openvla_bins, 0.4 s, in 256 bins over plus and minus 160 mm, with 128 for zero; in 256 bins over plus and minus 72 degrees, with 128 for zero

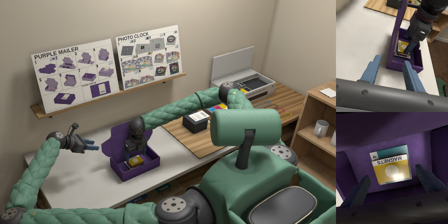R -174 238 1837, -9 79 60, 81 -29 51, 91. L -373 168 1726, 70 17 70, 58 43 -69, 45. Base. Camera 1285, 4 -83 -55

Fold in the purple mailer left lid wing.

140 57 82 125 75 105 50 131 127 129 128 128 128 104 128 128 128
